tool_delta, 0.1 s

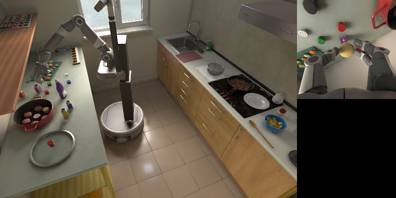R -989 956 1280, -44 89 -10, -31 -25 -92, 44, tips 0 -34 175, 30 29 177, 0 34 178, -30 110 169. Base. Camera 1122, 0 68 73, 100 0 0

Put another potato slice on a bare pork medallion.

R536537488501500503485t500504499i500500500m500495499r500501499 B500500500
